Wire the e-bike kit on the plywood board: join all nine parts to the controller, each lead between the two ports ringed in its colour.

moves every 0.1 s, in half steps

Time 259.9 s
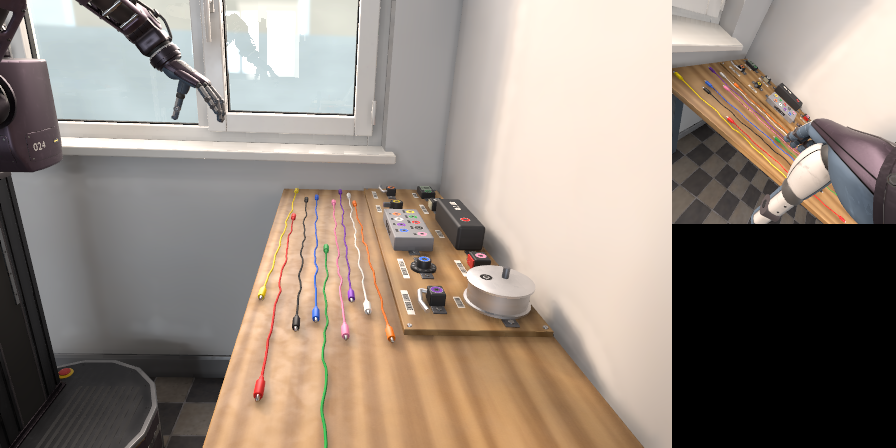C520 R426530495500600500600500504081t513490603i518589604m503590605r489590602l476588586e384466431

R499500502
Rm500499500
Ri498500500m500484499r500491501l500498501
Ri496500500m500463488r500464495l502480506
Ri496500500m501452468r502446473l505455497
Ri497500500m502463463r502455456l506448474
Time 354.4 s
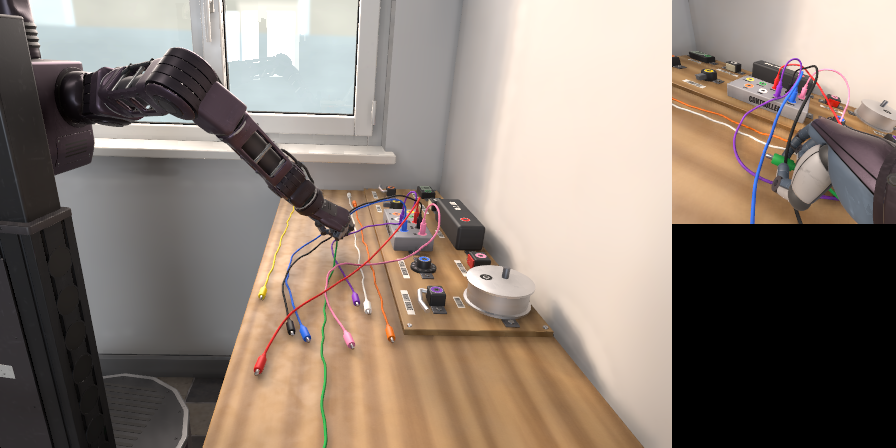C520 R504593482503591541600498497000t514532588i515552592m505538553r491536547l482535543e440510431

R535480530464484482500
R548474540451480476500e553454586
R559468552440474471500e559454606
R564468558432472468500
R568466559429470465500
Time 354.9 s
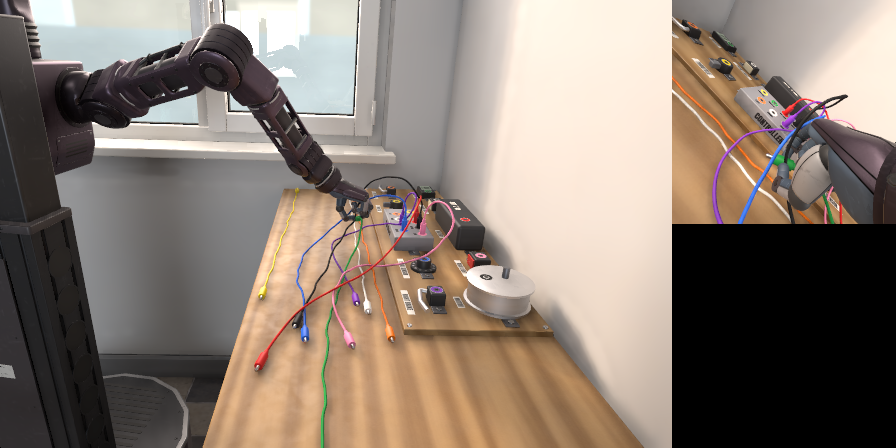C520 R517587491520598500596481522000t514532588i515552592m505538553r491536547l482535543e451500450

R568468557429470465500
R568468557429468465500
R566470556427468465500
R567470554427468465500
R567470553429468465500
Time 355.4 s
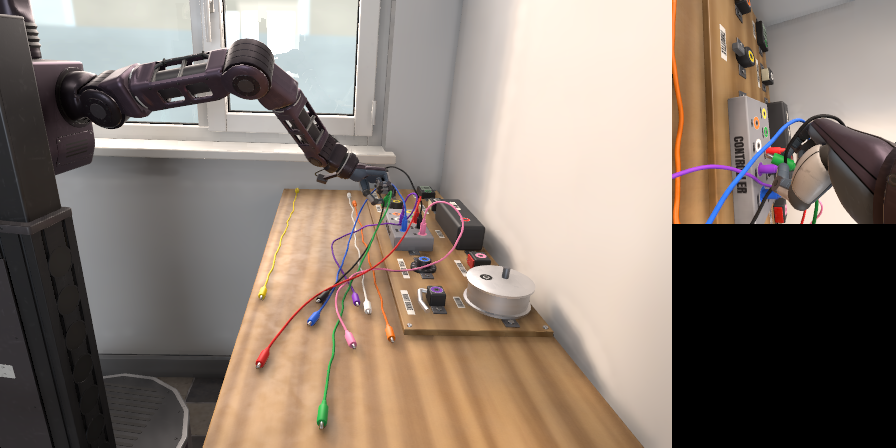C520 R535579502551574456579480558000t514532588i515552592m505538553r491536547l482535543e459504469

R568474551433470466500
R567480546439472468500
R564492537450478474500
R557504524464482480500
R544516514478490489500
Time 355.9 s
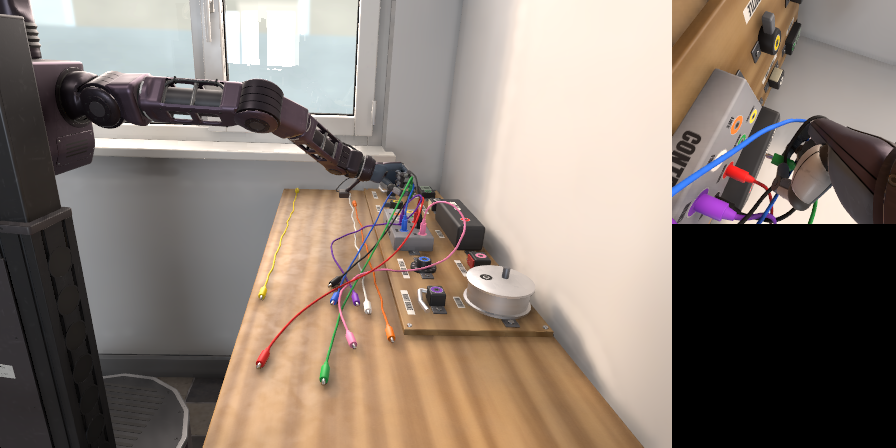C520 R551576510572539443564494577000t514532588i515552592m505537552r491536547l482535543e462522477

R531522510489494495500
R515518507
R506510506
R500504506
hold
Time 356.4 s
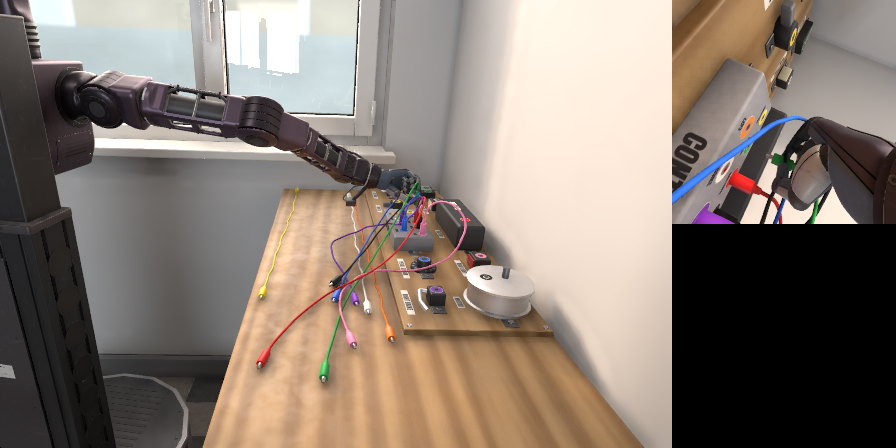C520 R555580510573536443563495577000t514532588i515552592m505537552r491536547l482535543e462530480

hold
R498498506
hold
hold
R496506505505498504500
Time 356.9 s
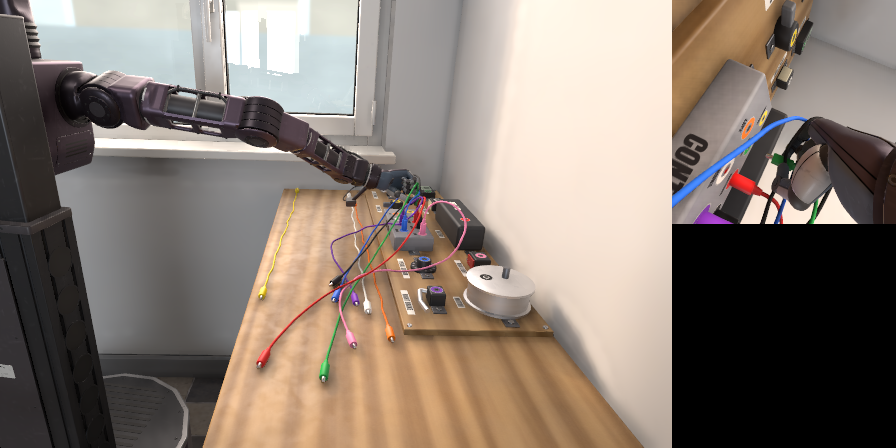C520 R555580510573536443563495578000t514532588i515552592m505537552r491536547l482535543e462530480

R494514506506498506500
R494520505506498508500
R496524505506498506500
R496522505
R496516505
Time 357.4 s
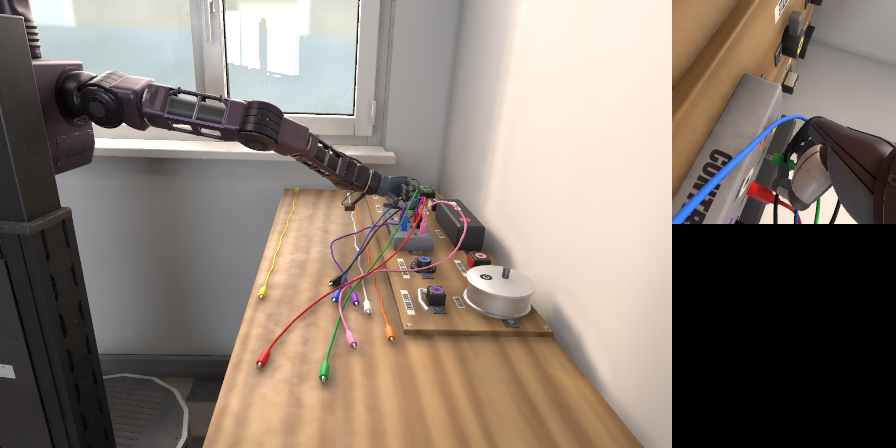C520 R554585510572542445563494578000t514532588i515552592m505537552r491536547l482535543e462532481

R496508505
R499504504
R499506504
hold
hold
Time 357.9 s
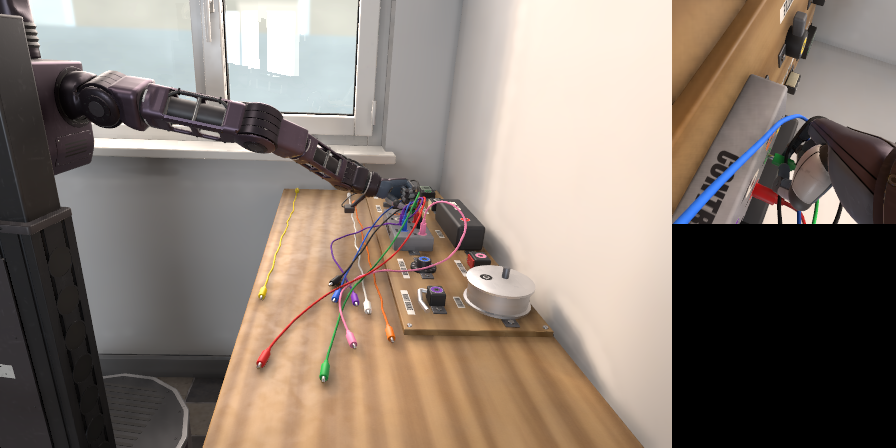C520 R554586510572542445563494578000t513532588i515552592m505537552r491536547l482535543e462534481

hold
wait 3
R496506505503498499500
R496510505504498495500
R496514505
R496518505503500497500
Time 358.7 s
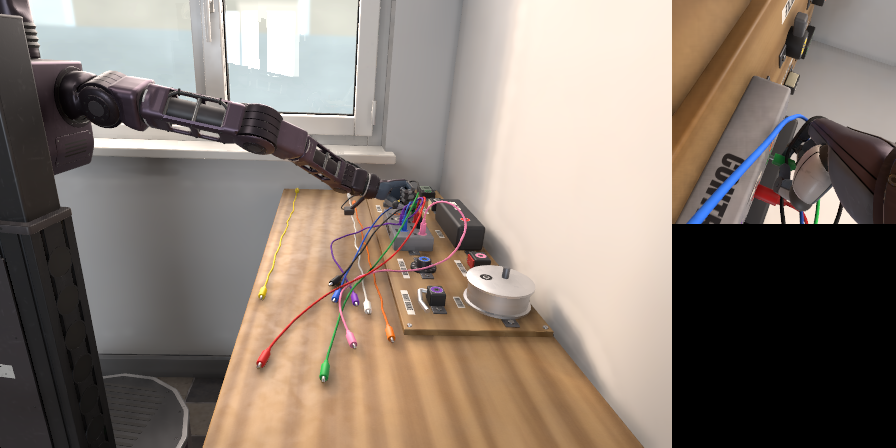C520 R554587510573541445562491578000t512532588i515552592m505537552r491536547l482535543e461535481

R496520505
R496524505
R499526504502498501500
R498528506
hold
